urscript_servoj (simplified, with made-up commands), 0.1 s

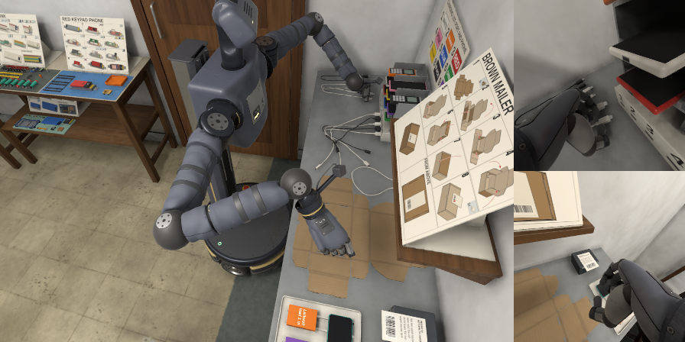R joints 65 85 -52 123 -119 80 -91, 500 -399 1047, 24 24 -94, 71 -71 0, 13, tips 17 28 106, 17 67 108, 6 43 74, -10 40 66, -22 39 60. L joints 86 73 -125 97 -148 70 -31, 485 570 790, 32 12 -94, 2 -99 -12, 10, tips 18 -29 107, 18 -65 108, 7 -44 74, -10 -40 66, -22 -39 59. Torso joints 665. Base. Camera 471 -806 1804, -27 58 -77, 93 35 -6
right: servoj([1.1356, 1.4760, -0.9016, 2.1409, -2.0850, 1.3955, -1.5914])
right: rq_move(221)
right: set_thumb([0.017, 0.028, 0.106])
right: set_index([0.017, 0.067, 0.108])
right: set_middle([0.006, 0.043, 0.074])
right: set_ring([-0.010, 0.040, 0.066])
right: set_little([-0.022, 0.039, 0.060])
left: servoj([1.5075, 1.2697, -2.1768, 1.6929, -2.5832, 1.2246, -0.5337])
left: rq_move(227)
left: set_thumb([0.018, -0.029, 0.107])
left: set_index([0.018, -0.065, 0.108])
left: set_middle([0.007, -0.044, 0.074])
left: set_ring([-0.010, -0.040, 0.066])
left: set_little([-0.022, -0.039, 0.059])
set_torso([0.665])
set_base([0.000, 0.000, 0.0000])

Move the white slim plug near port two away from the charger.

right: servoj([1.1353, 1.4757, -0.9019, 2.1400, -2.0850, 1.3948, -1.5918])
right: set_thumb([0.017, 0.027, 0.106])
right: set_index([0.017, 0.068, 0.107])
right: set_little([-0.021, 0.039, 0.060])
left: servoj([1.4740, 1.2387, -2.1807, 1.6692, -2.5991, 1.2185, -0.4955])
left: rq_move(226)
left: set_thumb([0.017, -0.029, 0.107])
left: set_index([0.017, -0.065, 0.108])
left: set_middle([0.006, -0.043, 0.073])
left: set_ring([-0.010, -0.040, 0.065])
left: set_little([-0.021, -0.039, 0.059])
set_base([0.000, 0.000, -0.0001])
